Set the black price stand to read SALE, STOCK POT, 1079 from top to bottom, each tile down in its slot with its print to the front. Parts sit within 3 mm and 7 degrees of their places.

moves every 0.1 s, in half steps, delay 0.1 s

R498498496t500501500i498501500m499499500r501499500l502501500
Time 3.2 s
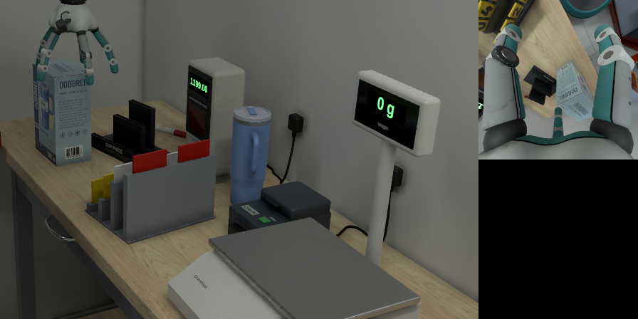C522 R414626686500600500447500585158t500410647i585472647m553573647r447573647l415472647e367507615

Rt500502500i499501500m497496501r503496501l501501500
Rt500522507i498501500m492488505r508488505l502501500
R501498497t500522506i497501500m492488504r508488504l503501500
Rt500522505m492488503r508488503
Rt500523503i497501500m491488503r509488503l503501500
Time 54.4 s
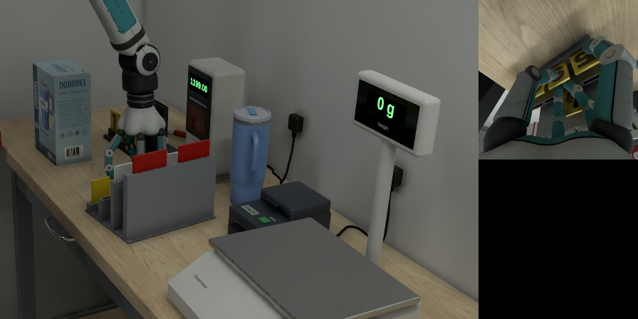C522 R456677665505600494563492423016t500484647i567478647m509513647r491513647l433478647e405531633

hold
R499498498
Rt500509499m496495499r504495499
Rm493491494r507491494
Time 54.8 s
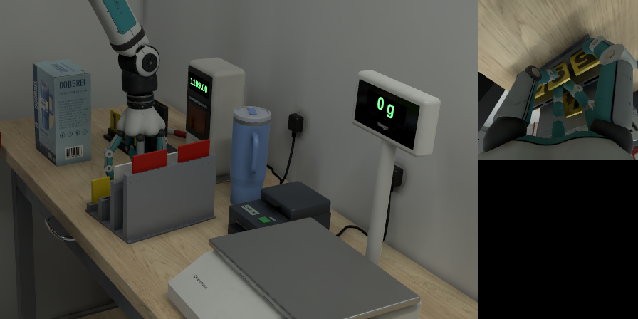C522 R456677665505600495563492423016t500484647i567478647m509513647r491513647l433478647e405531633

Rt500508499m493490494r507490494
Rt500504499m493490493r507490493
Rt500507498m493491494r507491494
Rt500511496m492491493r508491493
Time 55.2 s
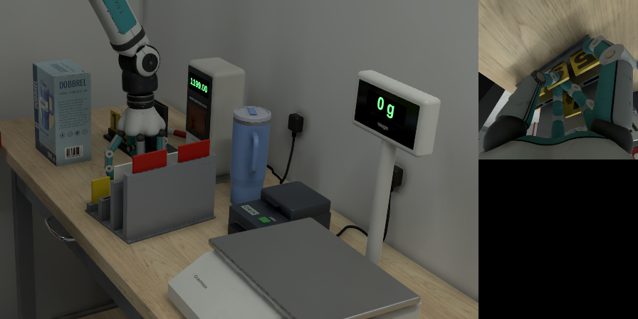C522 R456677665505600495563493423003t500490647i567478647m506507644r494507644l433478647e405531633

Rt500514494r508492493
Rt500516491m492492492
Rt500517489
Rt500517488
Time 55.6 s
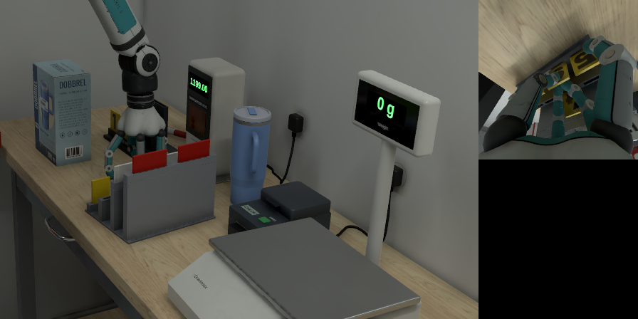C522 R456677665505600495563493423003t500493647i567478647m506508645r494508645l433478647e405531633

Rt500514489
hold
hold
R498484496
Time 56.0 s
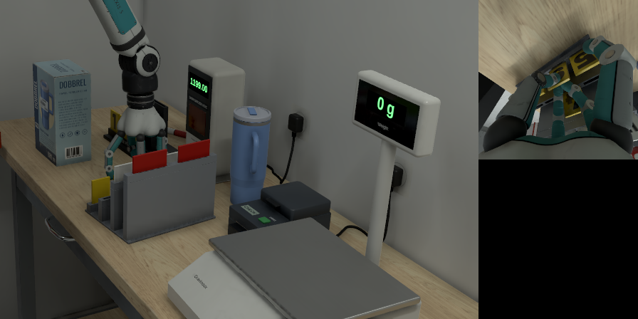C522 R456677665505600495563493423003t500492646i567478647m506508644r494508645l433478647e405531633

R499468498
R498452501500498500500
R493444508500492500500
R487436528502476499500
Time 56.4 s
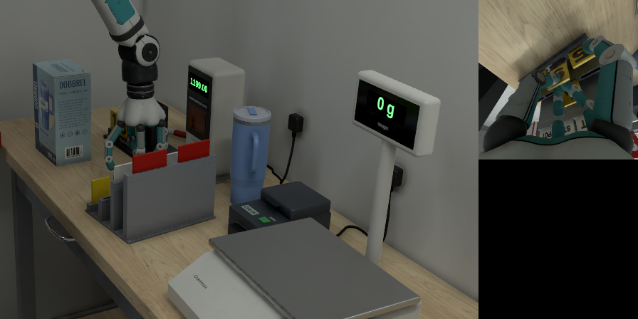C522 R456668666506600495565493425003t500492646i567478647m506508644r494508645l433478647e401526631

R480434551503456501500
R479446576503436501500
R480462593504424500500
R483480601505416502500
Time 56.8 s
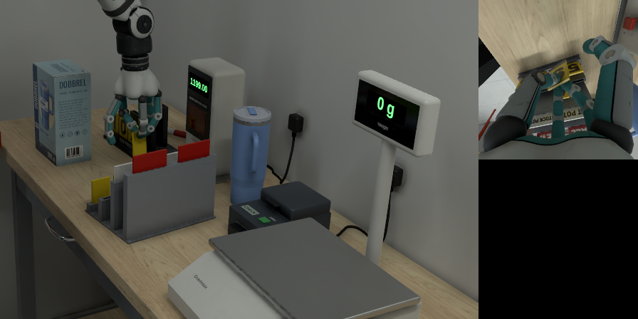C522 R451657681507600500591494459003t500492646i567478647m506508644r494508645l433478647e394523633

R490492600505412502500
R494504600504412505500
R498512603504414505500
R499524600504420505500
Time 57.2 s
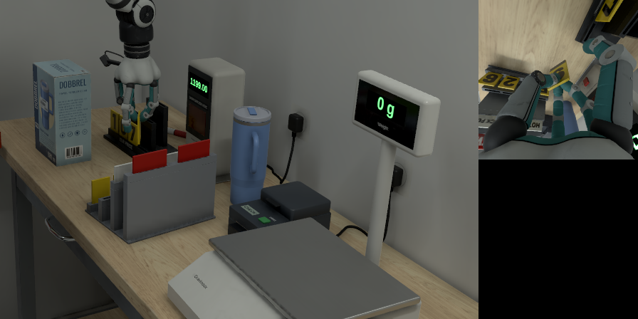C522 R450658704502600505598497521003t500492646i567478647m506508644r494508645l433478647e396530642

R500530593504432503500
R503534576504452503500
R502534556503472501500
R502534532503486501500
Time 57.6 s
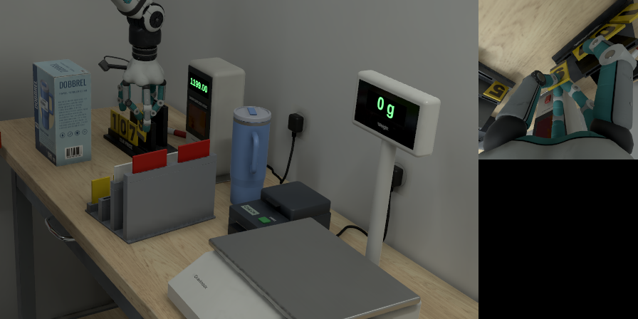C522 R450664720498600507584498554003t500492646i567478647m506508644r494508645l433478647e399540651

R501530515502496499500
R502518504
R500506500
hold
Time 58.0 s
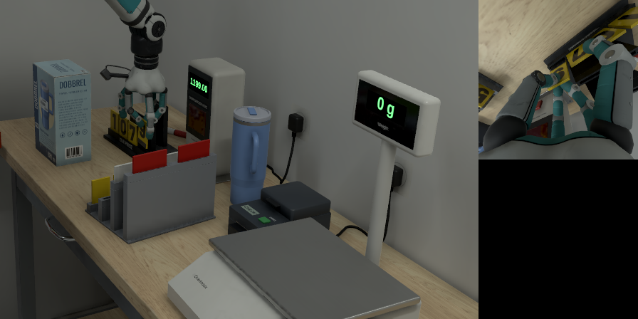C522 R450670724498600507582498557003t500492646i567478647m506508644r494508645l433478647e401546655

hold
R496500497
R496504497500498500500
R496506497
R498506496
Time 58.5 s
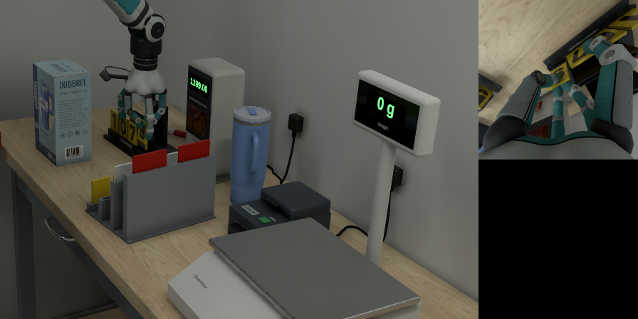C522 R450671724498600507581498558003t500492646i567478647m506508644r494508645l433478647e401546655

R498504496
R500504496
R502502495
R501500493
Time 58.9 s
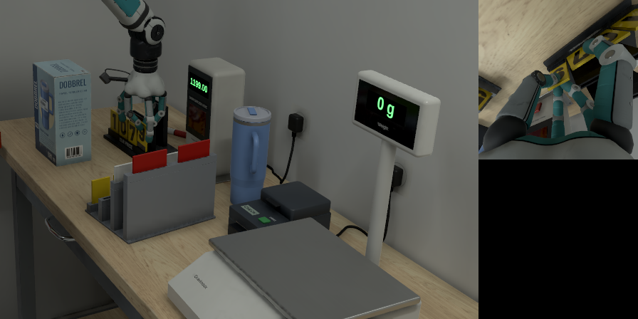C522 R450672724498600507581498558003t500492646i567478647m506508644r494508645l433478647e401547656

R498502496499500498500
R497504499496500495500
R496508502493500494500
R495510504493500494500
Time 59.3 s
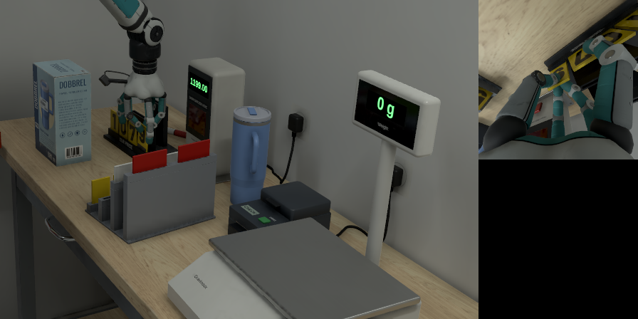C522 R450674724500600504581497558003t500492646i567478647m506508644r494508645l433478647e400548657

R496512502
R497512499496500497500
hold
hold
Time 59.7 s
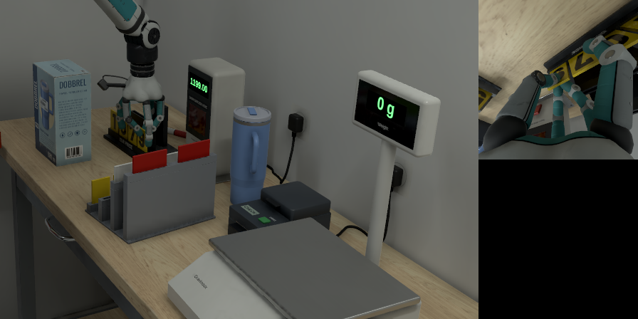C522 R449676725502600501581498558002t500492646i567478647m506508644r494508644l433478647e400551659

R499498498
hold
Rt500493500m503505500r497505500
Rt500492499
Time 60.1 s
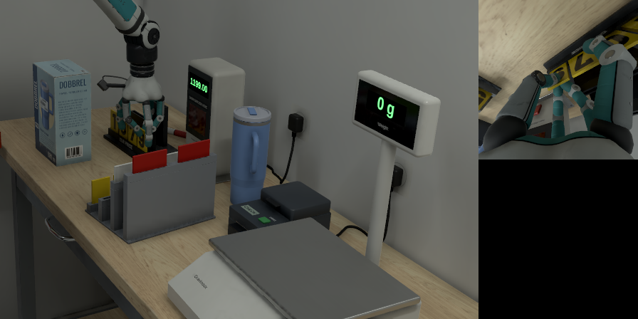C522 R449676725502600501581498558003t500492646i567478647m506508644r494508644l433478647e400551659

Rt500492499m503505500r497505500
R498498496t500493500m503505500r497505500
Rt500498501m502502501r498503501
Rt500500502m501501503r499501502
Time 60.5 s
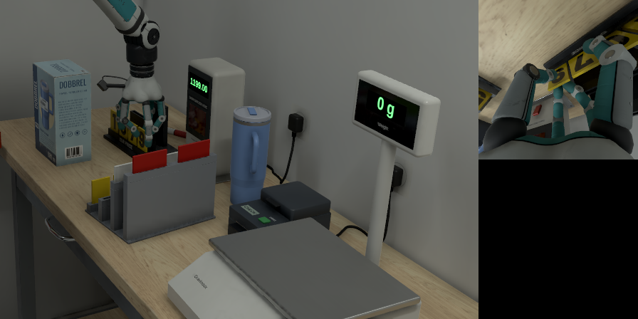C522 R449676725502600501581498558018t500482645i567478647m510513643r490514644l433478647e400551659

Rm499499502
Rt500502501m499498501
Rm499499501
Rt500501500
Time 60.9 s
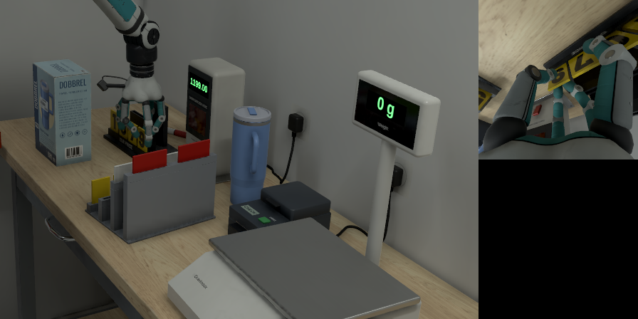C522 R449676725502600501581498558016t500484647i567478647m509512646r490514646l433478647e400551659

hold
Rt500499500
hold
R501496497
R501484497
R498468496
R498454496
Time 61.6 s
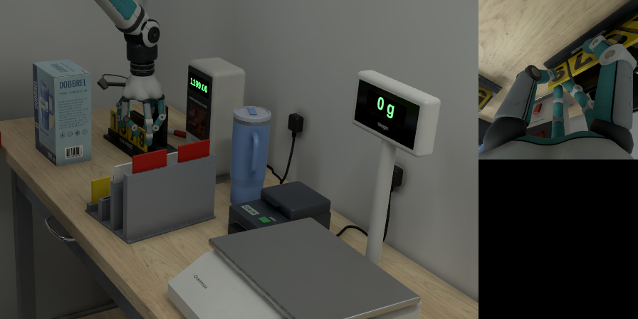C522 R449673725502600501581497558017t500484647i567478647m509513647r490514646l433478647e400549658

R498446492500502500500
R501434478500512500500
R503426459502522499500
R504428434501534497500
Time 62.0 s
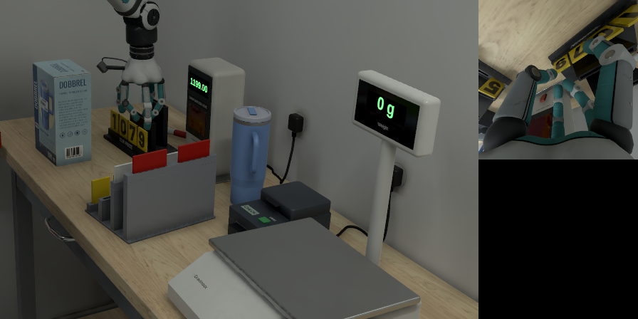C522 R449662722503600501584497553017t500484647i567478647m509513647r490514646l433478647e398543655

R506438413501542497500
R506450400501548497500
R506458395500554496500
R505466394500558496500
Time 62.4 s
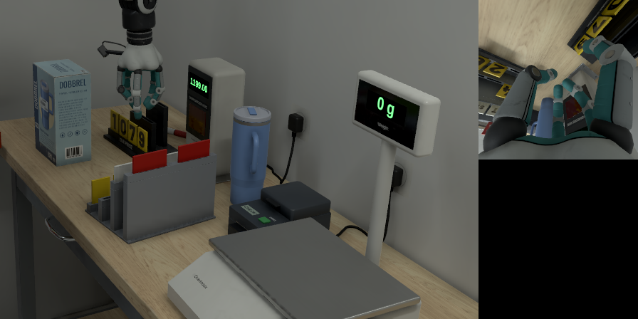C522 R451650703505600501597494524017t500484647i567478647m509513647r490514646l433478647e394529642

R506472391500560496500
R508476390499560494500
R507478388497560495500
R505482389497560495500
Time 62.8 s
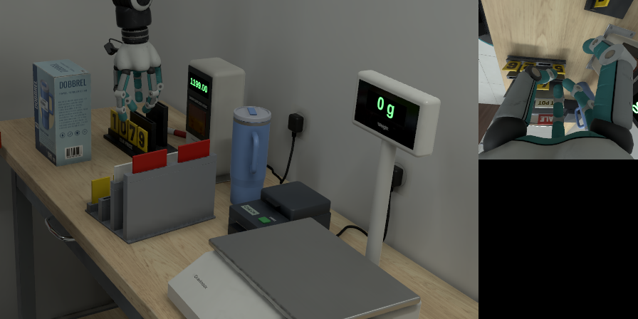C522 R453644678510599498596490475017t500484647i567478647m509513647r490514646l433478647e388517627

R505486389496558495500
R507488388496556497500
R508492390496552497500
R507496393496544497500
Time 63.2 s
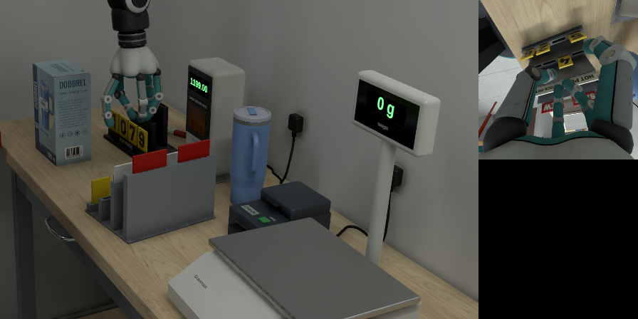C522 R454642654510599492577487438017t500484647i567478647m509513647r490514646l433478647e385512617

R505500398496536497500
R505504412496526497500
R503512432497516499500
R503518454
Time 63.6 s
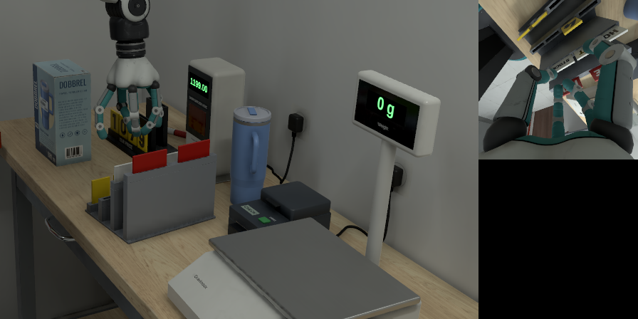C522 R455643636510599488563485424017t500484647i567478647m509513647r490514646l433478647e384510611

R502522472
R500514487
R497504495
hold
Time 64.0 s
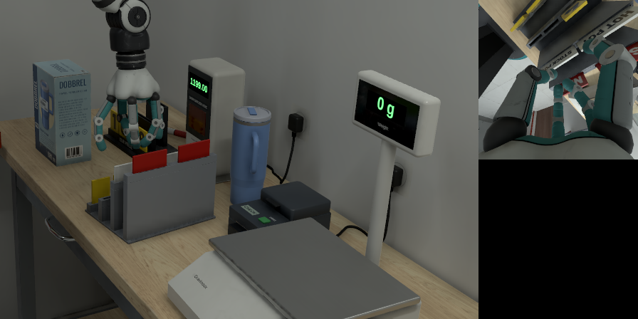C522 R456647632509599488563485424017t500484647i567478647m509513647r490514646l433478647e386511610

hold
hold
R499512498500502500500
R499526498
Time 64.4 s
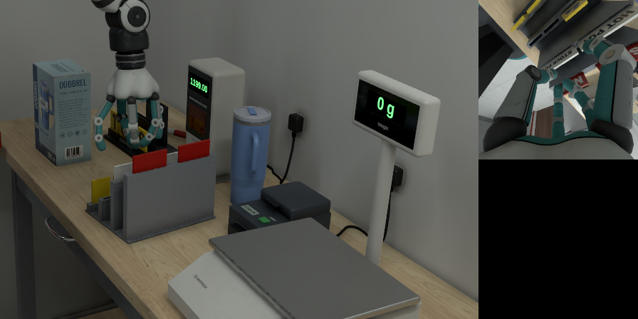C522 R456647632509599488562484423017t500484647i567478647m509513647r490514646l433478647e387511611

R499534498501502497500
R499536498
R499532498
R499528498
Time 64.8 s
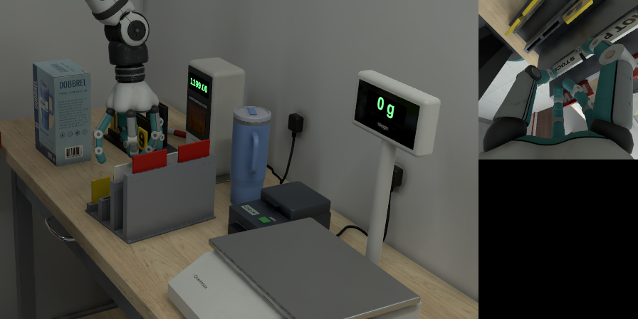C522 R456655633510599488561484423017t500484647i567478647m509513647r490514646l433478647e391514613

R498524496
R498522496
hold
R499502498
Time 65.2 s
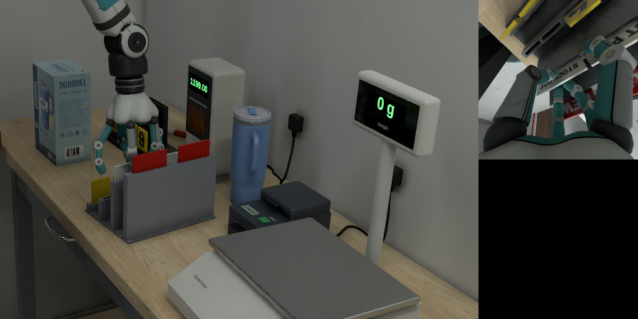C522 R456660632510599488561484423017t500484647i567478647m509513647r490514646l433478647e394516614

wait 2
Rt500509499m494492496r504494498
hold
Rt500509499m494492496r504494498
Rt500506499m494492496r505494498
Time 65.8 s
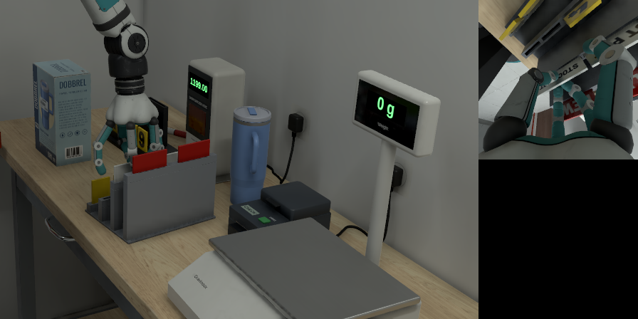C522 R456660633510599488561484423007t500489647i567478647m506508645r492510645l433478647e394516614

Rt500509497m494492495r506494497
Rt500511495r506493496
Rt500514492r507492495
Rt500515490
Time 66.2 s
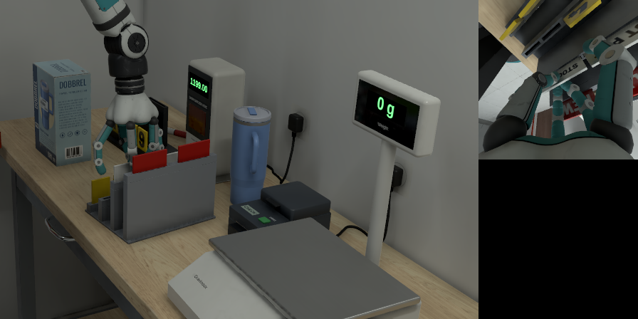C522 R456660633510599488561484423003t500491648i567478647m506507645r493508646l433478647e394516614

Rt500516488r508491493
hold
hold
hold
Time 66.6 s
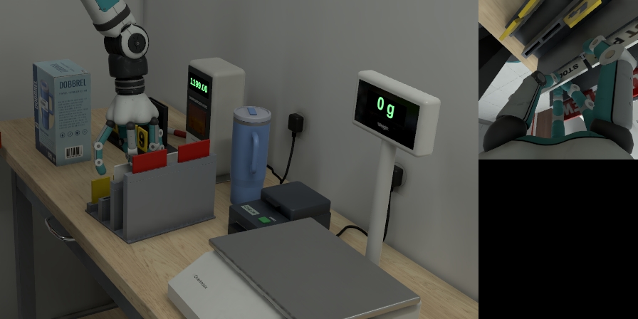C522 R456660633510599488561484423003t500492646i567478647m506508646r494508646l433478647e394516614

R499484498
R499468498
R497454499
R495444504
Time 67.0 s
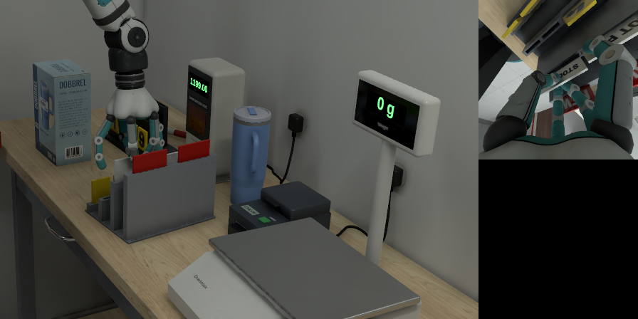C522 R456656633510599488561484423003t500492646i567478647m506508646r494508646l433478647e392515613

R492432519500498500500
R487428539500496500500
R483436563501488502500
R482448584501480502500
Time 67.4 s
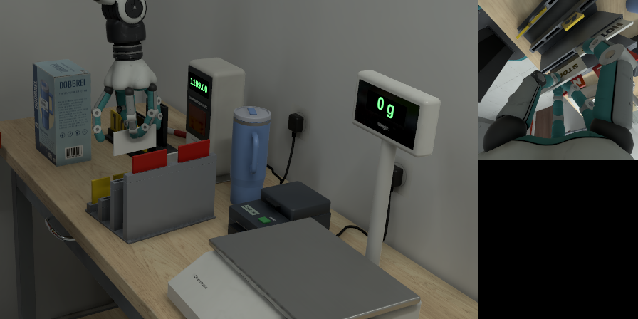C522 R454642639511599488563484424003t500492646i567478647m506508646r494508646l433478647e383510611

R484464596501470502500
R486478602503462501500
R487492603503458501500
R490500604503454501500
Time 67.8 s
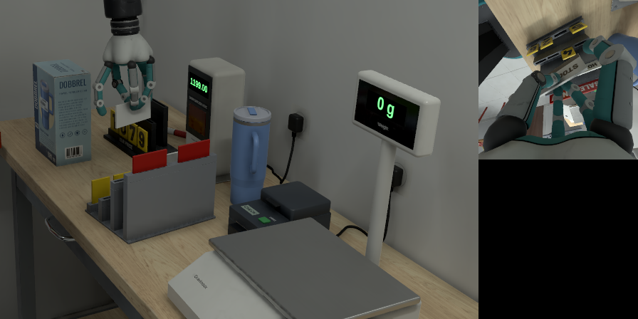C522 R450635663513599492582485445003t500492646i567478647m506508646r494508646l433478647e380510617

R490506604503452501500
R491508604503450501500
R491512604505448502500
R493516603505446502500
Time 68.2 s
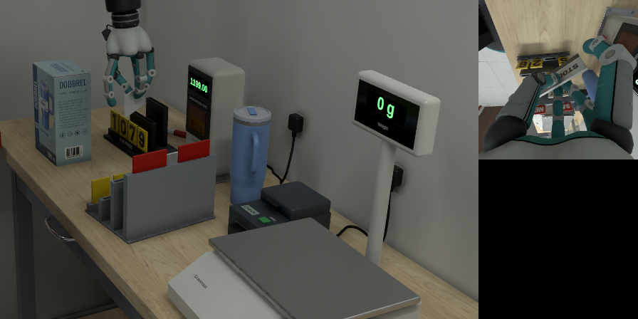C522 R449637683514599497595486473003t500492646i567478647m506508646r494508646l433478647e382514625

R496522604504446503500
R498524603503446501500
R497526601503448501500
R496528599503450501500
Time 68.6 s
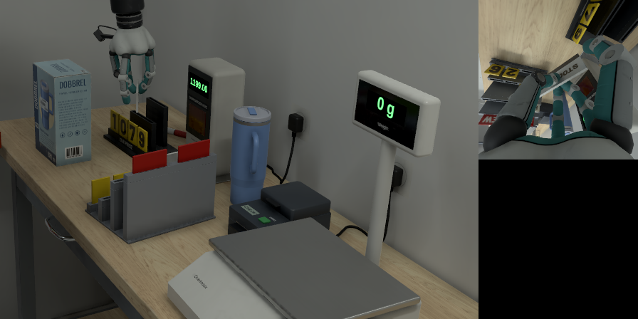C522 R448643709512599504598488517003t500492646i567478647m506508646r494508646l433478647e388523640

R496530599504454503500
R498534598504456503500
R499536596503462501500
R500538589503468501500
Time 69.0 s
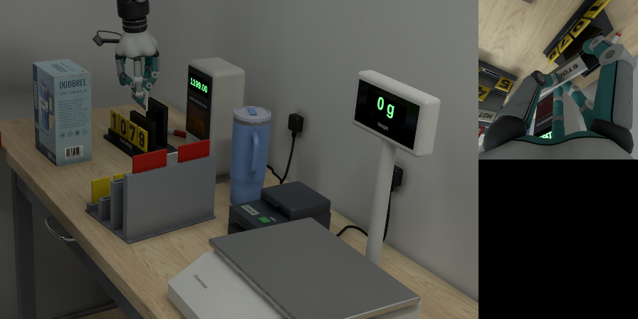C522 R447649729508599508589489544003t500492646i567478647m506508646r494508646l433478647e392533649

R500536575503478501500
R502536556502486499500
R501532535502492499500
R498528519
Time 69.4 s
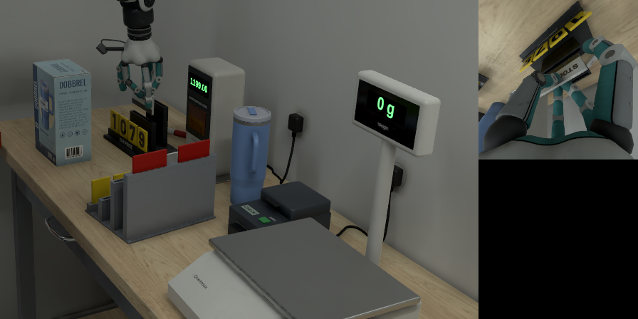C522 R447658744506599509581489557003t500492646i567478647m506508646r494508646l433478647e395547660

R499516507
hold
hold
hold
hold
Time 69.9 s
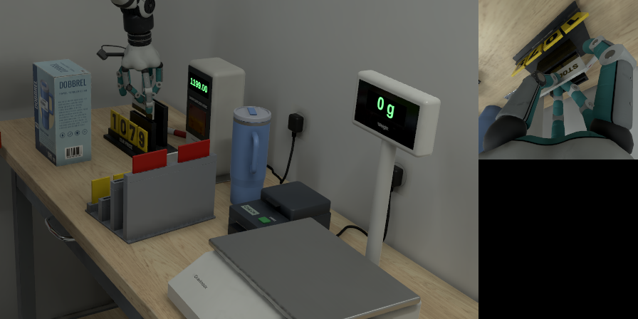C522 R447661746506599510581489558003t500492646i567478647m506508646r494508646l433478647e395551662

R500500496500504500500
R499504494501506502500
R499506494
R500506496502502499500
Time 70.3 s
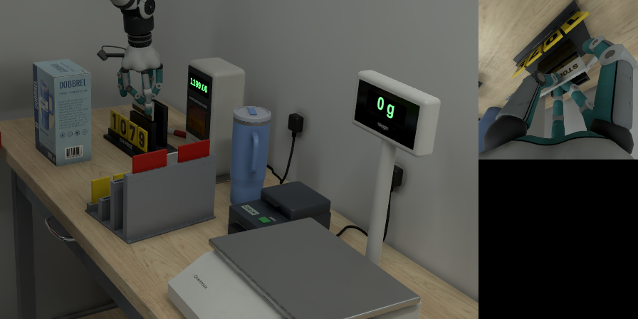C522 R447662746506599510583490555003t500492646i567478647m506508646r494508646l433478647e395552662

R499504498
R498502496
R500500496
R502500495
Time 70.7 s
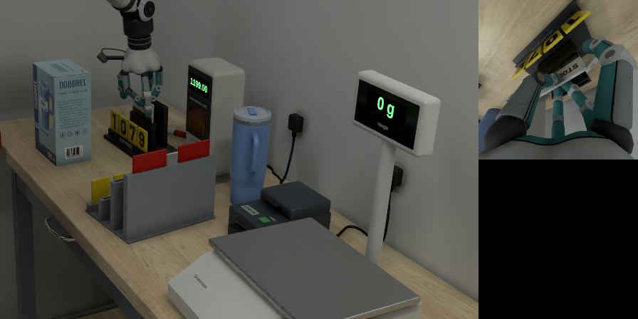C522 R447663746507599510583489555003t500492646i567478647m506508646r494508646l433478647e396552663

R500502496
R498504496497500499500
R497508499496500497500
R498512501496500497500
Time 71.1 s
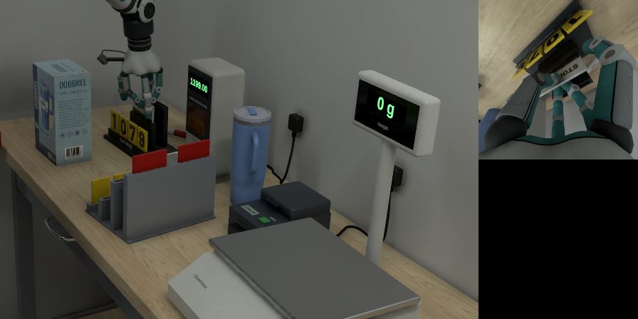C522 R447664745507599509583489555003t500492646i567478647m506508646r494508646l433478647e396552663

R497514499496500497500
R499512498
R498506496
hold
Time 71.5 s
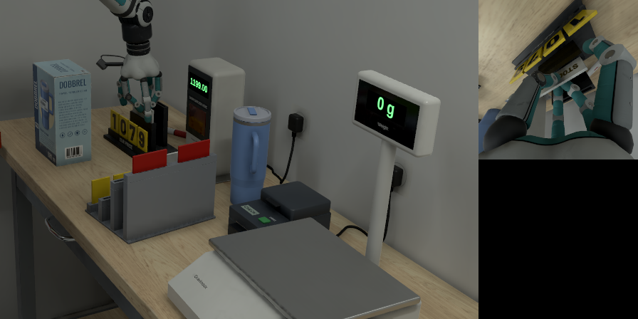C522 R447667746508599507583489555003t500492646i567478647m506508646r494508646l433478647e396555664

hold
hold
Rt500492500m503505501r497505501
hold
Rt500492499m503505500r497505500
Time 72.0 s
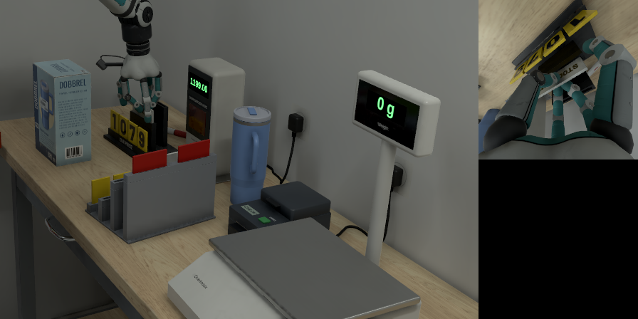C522 R447668746508599507583489555009t500488645i567478647m507510646r492511646l433478647e396555664

Rt500493500m503505500r497504500
Rt500498501m502502500r499501500
Rm501501501
R499498498
